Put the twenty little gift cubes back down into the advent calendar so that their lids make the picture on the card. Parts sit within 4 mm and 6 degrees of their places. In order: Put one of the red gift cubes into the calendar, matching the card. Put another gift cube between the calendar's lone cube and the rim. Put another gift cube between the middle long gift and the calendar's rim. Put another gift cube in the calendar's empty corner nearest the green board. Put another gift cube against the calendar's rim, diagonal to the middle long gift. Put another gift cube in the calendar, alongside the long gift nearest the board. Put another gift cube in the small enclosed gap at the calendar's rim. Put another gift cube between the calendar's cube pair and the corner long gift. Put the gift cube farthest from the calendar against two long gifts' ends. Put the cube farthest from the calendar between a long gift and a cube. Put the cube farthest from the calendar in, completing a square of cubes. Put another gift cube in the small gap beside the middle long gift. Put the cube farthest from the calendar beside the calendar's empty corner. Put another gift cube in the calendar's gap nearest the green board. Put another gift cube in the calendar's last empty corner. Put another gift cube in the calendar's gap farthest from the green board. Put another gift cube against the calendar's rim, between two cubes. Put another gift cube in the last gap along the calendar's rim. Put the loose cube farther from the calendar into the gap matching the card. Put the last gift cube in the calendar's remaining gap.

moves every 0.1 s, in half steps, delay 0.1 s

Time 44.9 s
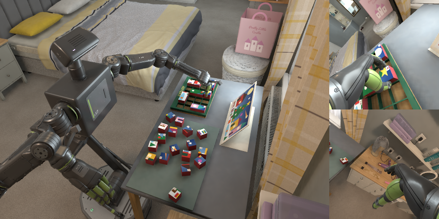C544 R434687352500600500593500463096t515488623i521606624m504606625r487607622l472604602e348679351 L561774580499600502463502407041t515482624i524426625m506426625r490458556l478459551e482698572

hold
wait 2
L497496503
hold
hold
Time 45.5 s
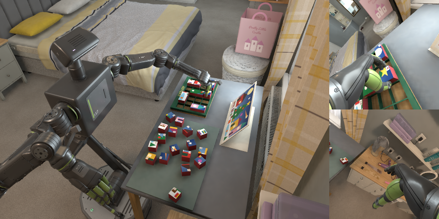C544 R434687352500600500593500463096t515488623i521606624m504606625r487607622l472604602e348679351 L561774581499600502464502407041t515482624i524426625m506426625r490458556l478459551e482698572

hold
L498506501
L498514501
L497514499
L497508499t500489498i500505499m499506498r500499500
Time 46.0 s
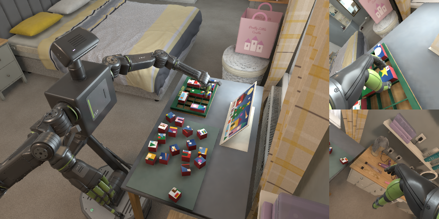C544 R434687352500600500593500463096t515488623i521606624m504606625r487607622l472604602e348679351 L561776581499600502464502407041t515482624i524426625m506426625r490458556l478459551e482699572

L498502501t500496500i500502500m500502500
Lt500501500i500499500m500499500r500501500
Lt500503500i500497500m500497500r500501500
Lt500503500i500496500m500496500
hold
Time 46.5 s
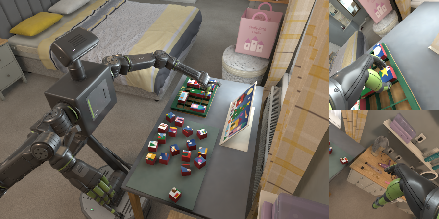C544 R434687352500600500593500463096t515488623i521606624m504606625r487607622l472604602e348679351 L561777581499600502464502407045t515484624i524424625m506424626r490458556l478459551e482699571

Lt500501500r500501502l500501501
Lr500501503l500501503
L498494501t500503500i500497500m500497500r500501507l501501506
L498472501l501501505
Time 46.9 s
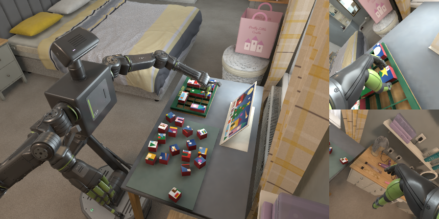C544 R434687352500600500593500463096t515488623i521606624m504606625r487607622l472604602e348679351 L561777581499600502464502407049t515485624i524421626m506421626r491459558l478460552e482700571

L497448499500502500500
L493446492500510500500i500499500r500500502l500500502
L485460484498520501500r500500502l500500502e481472533
L474476472499534503500e471472540
